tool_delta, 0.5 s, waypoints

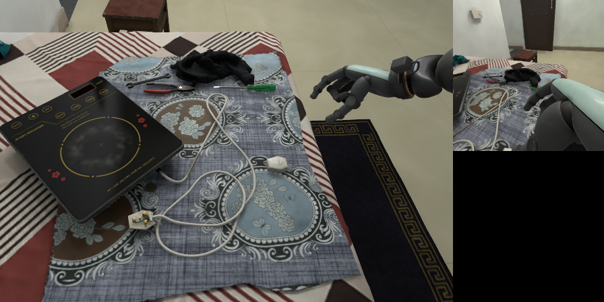R 232 434 461, -60 78 -16, -17 7 98, 36, tips 15 11 125, 24 82 125, 5 43 74, -11 40 66, -27 38 60. Camera 635, 5 79 61, 100 -6 0

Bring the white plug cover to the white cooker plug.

R422509599i500500500m500500500r500500501l500500500
